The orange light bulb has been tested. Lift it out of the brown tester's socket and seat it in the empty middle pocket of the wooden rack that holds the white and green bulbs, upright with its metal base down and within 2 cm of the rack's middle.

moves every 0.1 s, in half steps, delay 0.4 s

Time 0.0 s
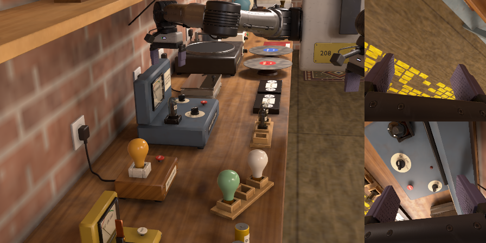C521 R483603663499600494409501541094e526554596 L611598541493600499477499597094e694562553

hold
B500500505
B500500517
B500500533
B500500548
B500500560
B500500566
B500500568
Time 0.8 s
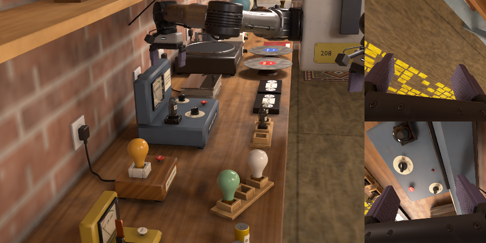C521 R483603658499600494408501538094e527554594 L615598540493600499473499596094e697562554

B500500565
B500500558
B500500547
B500500533
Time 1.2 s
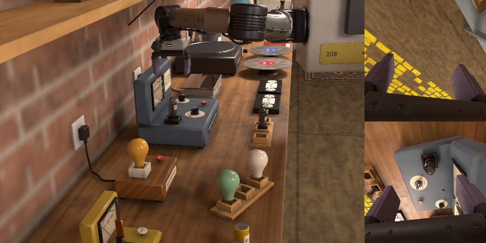C521 R488603629500600494402501520094e542554576 L639598538494600498456499590094e715562565

B500500516
hold
hold
hold
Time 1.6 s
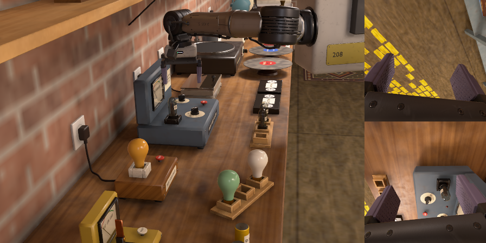C521 R496603605501600494400501504094e560554560 L661598540494600497442499581094e732562581

hold
R493504488498504501500
R483508473497508502500
R476510458495512503500
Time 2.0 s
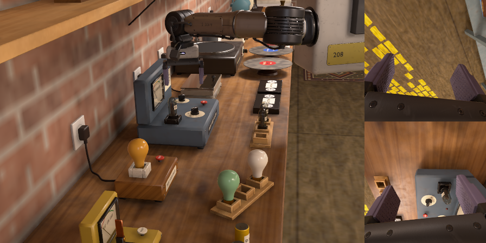C521 R497603603501600494400501503094e563554558 L662598540494600497441499581094e735563583

R471512450492518503500
R468510445490524504500
R465510439490528506500
R464510438488530507500
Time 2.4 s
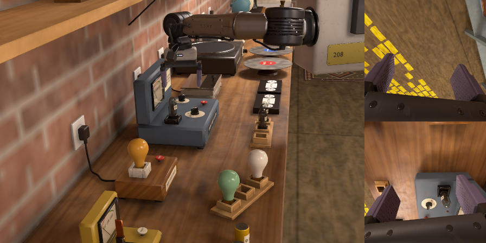C521 R495604599500600492400500507094e563554558 L662598540494600497441499581094e735562583

R464508438487532506500
R462508439487532506500
R462510439485532507500
R464512438485532507500
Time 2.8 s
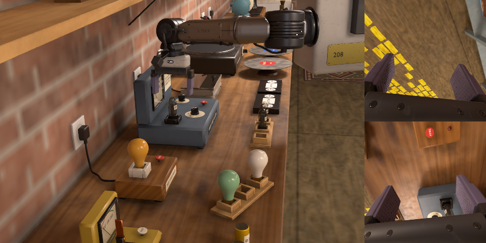C521 R487607587494599486403498525094e563556557 L662598540494600497441499581094e735562583

R465514439487532506500
R464518442490530506500
R464524445490526506500
R469530453491520505500
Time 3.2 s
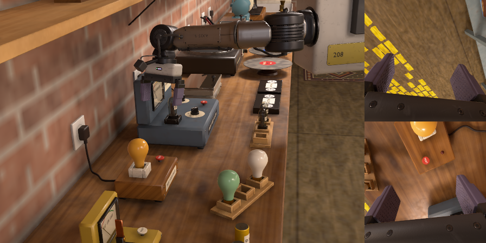C521 R479609573486597478412498548094e563558557 L662598540494600497441499581094e735562583

R475534464493514504500
R481532474495508503500
R487526487
R494514494
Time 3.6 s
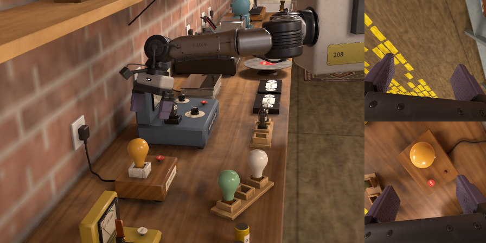C521 R471614561477594475425499566094e562562557 L662598540494600497441499581094e735562583

R499504498500500500500
hold
hold
R494518494500500500492
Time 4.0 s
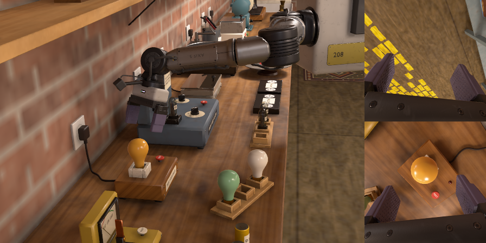C521 R468620556474593474428500570094e560566557 L662598540494600497441499581094e735562583

R490536487
R486550485
R485556483
R486552485500500500492
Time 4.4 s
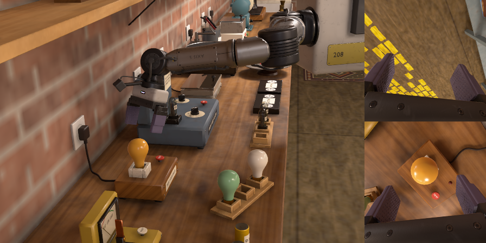C521 R467620556474593474428500570094e560567557 L662598540494600497441499581094e735562583

R489542486
R492530491500500500495
R494520494
R496510498
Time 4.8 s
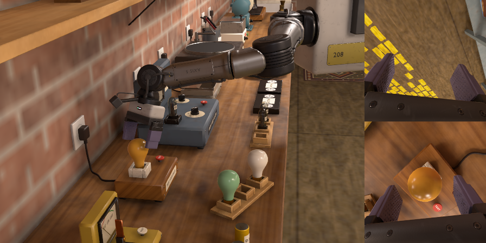C521 R464632552475593474428500570082e557573558 L662598540494600497441499581094e735562583

hold
hold
R500498500500500500492
hold
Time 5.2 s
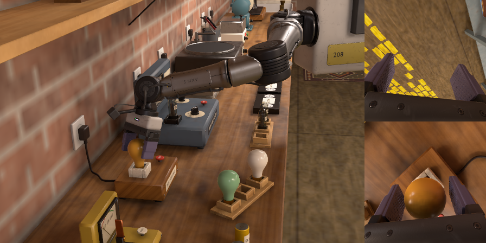C521 R463638550475593474428500570073e554577558 L662598540494600497441499581094e735562583

R500500500500500500492
hold
R500500500500500500492
hold
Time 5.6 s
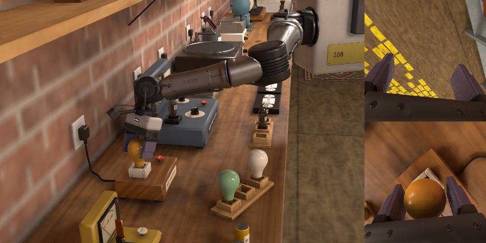C521 R463638550475593474428500570065e554578558 L662598540494600497441499581094e735562583

R500500500500500500492
hold
hold
R500484500
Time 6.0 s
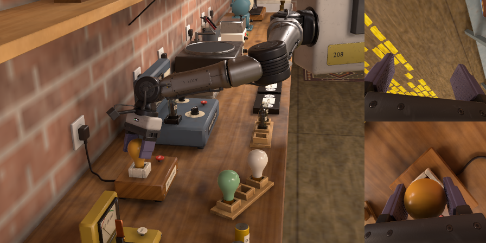C521 R463638550475593474428500570057e554578558 L662598540494600497441499581094e735562583

R502466499
R506448499
R517440497500498500500
R544442492500492500500
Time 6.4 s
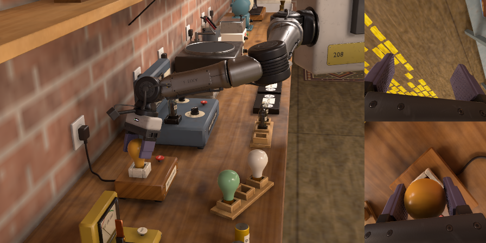C521 R463637550475593474428500570057e554578559 L662598540494600497441499581094e735562583

R574452487500488500500
R591464484500488500500
R597474482500486500500
R597480482502484499500
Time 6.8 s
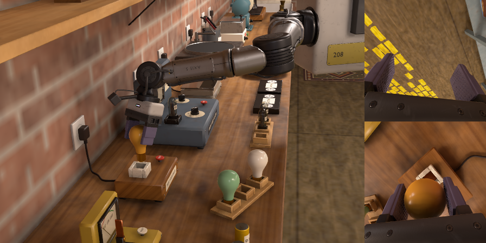C521 R465626550475593473427500569057e557572558 L662598540494600497441499581094e735562583

R599484481502484499500
R602490482502482499500e592484504
R602492482500482500500e591484510
R600494483500484500500
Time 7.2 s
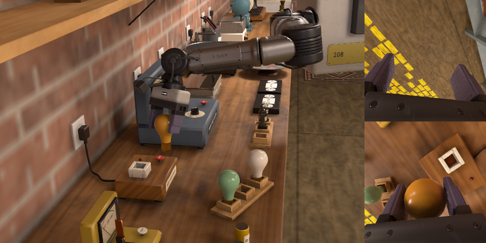C521 R485618546477593470421500561057e574566555 L662598540494600497441499581094e735562583

R600498483502484499500
R600504483502486499500
R597510482500488500500
R580518486499490498500
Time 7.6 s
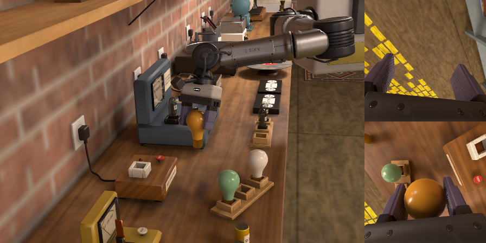C521 R507615542481593468414500550057e594562555 L662598540494600497441499581094e735562583

R559526489501494497500
R532530494e522510510
R512528497500498500500
R502514499
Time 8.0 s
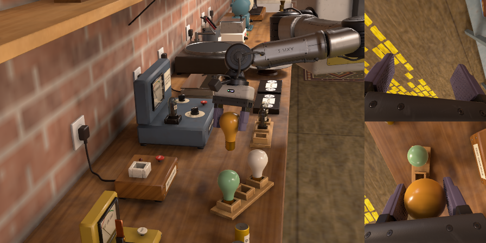C521 R528617538484593467409499542057e614563560 L662598540494600497441499581094e735562583

R500504500
hold
hold
R500520500
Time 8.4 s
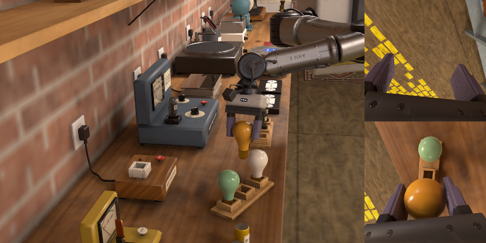C521 R534622537486593467408500539057e621566563 L662598540494600497441499581094e735563583

R502540499503500501500
R502554499
R500558500
R498556501
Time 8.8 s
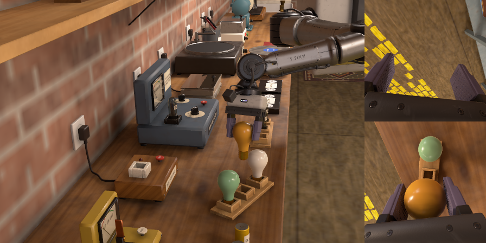C521 R534623537486593466408500539057e621566563 L662598540494600497441499581094e735563583

R500550500
R502542499
R500532500e497514499
R500524500
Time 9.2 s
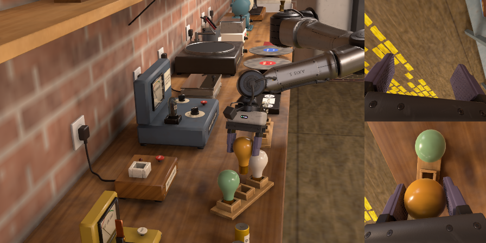C521 R534635537485594468408499539057e621573562 L662598540494600497441499581094e735563583

R500520500
R500518500
R500518500
R500516500
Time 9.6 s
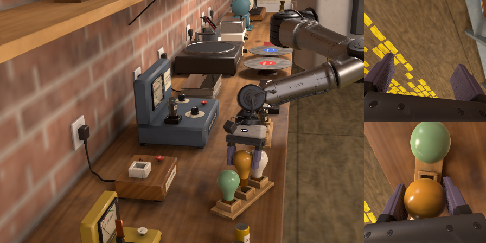C521 R534643537485593468408499540057e620579562 L662598540494600497441499581094e735563583

R500516500
R500514500
R500510500
hold
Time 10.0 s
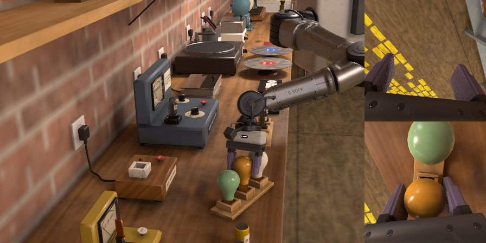C521 R535648537485593468408499539057e619582562 L662598540494600497441499581094e735563583

R500502500
hold
hold
R500502500500500500515
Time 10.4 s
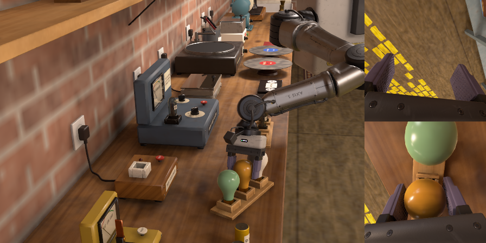C521 R535650537485593468408499539057e619584562 L662598540494600497441499581094e735563583

hold
hold
hold
hold
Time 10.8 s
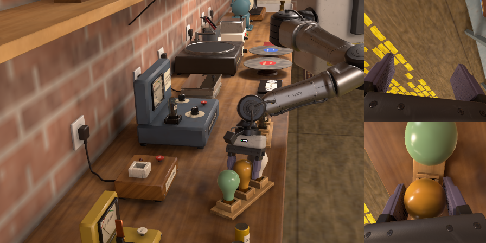C521 R535650537485593467408499539057e619584562 L662598540494600497441499581094e735563583

hold
hold
hold
R502492503
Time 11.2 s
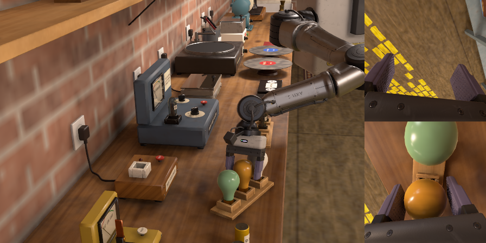C521 R535650537485593468408499539071e619584562 L662598540494600497441499581094e735563583

R501480506
R504462510
R507448515
R509434518500500500522e517450504
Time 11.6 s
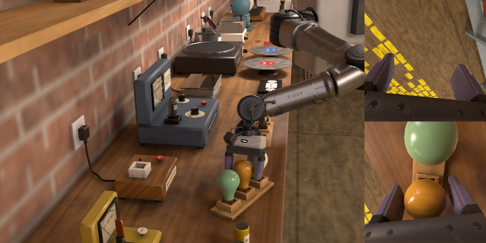C521 R535650537485593468408499539072e619584562 L662598540494600497441499581094e735563583

R511424521
R509422523502500499500
R508428521503500498500
R508440516
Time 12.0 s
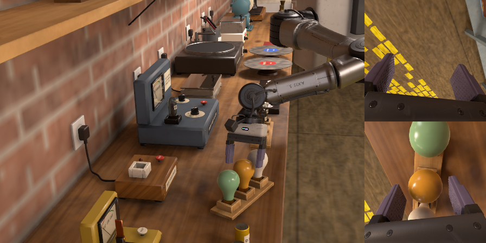C521 R536641540485593467408499539072e621580563 L662598540494600497441499581094e735563583

R506454513
R504470507
hold
R500498500
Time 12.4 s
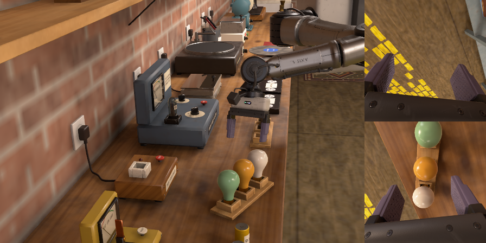C521 R538624544486594468408500539083e624568564 L662598540494600497441499581094e735563583

hold
hold
hold
hold
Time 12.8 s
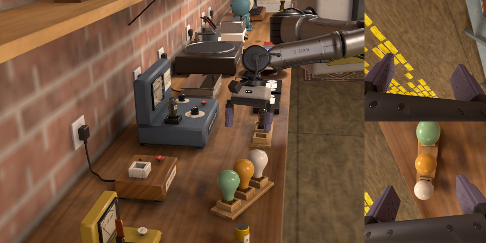C521 R539619546486594469408500539094e626564565 L662598540494600497441499581094e735563583

hold
hold
hold
hold
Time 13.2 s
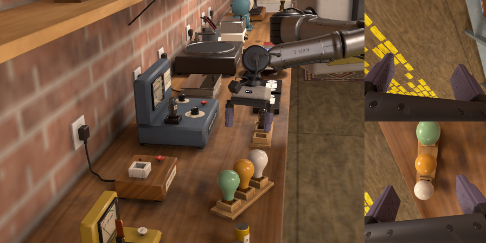C521 R538619546486594469408500539094e626564565 L662598540494600497441499581094e735562583

hold
hold
hold
hold
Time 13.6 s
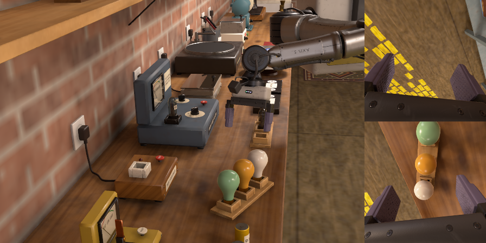C521 R538619546486594469408500540094e626564565 L662598540494600497441499581094e735562583

hold
hold
hold
hold
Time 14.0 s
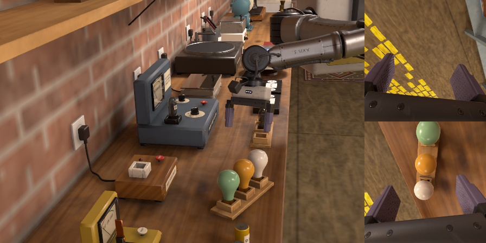C521 R538619546486594469408500540094e626564565 L662598540494600497441499581094e735562583

hold
hold
hold
hold
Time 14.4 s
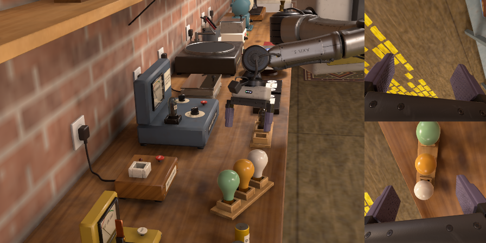C521 R538619546486594469408500540094e626564565 L662598540494600497441499581094e735562583

done
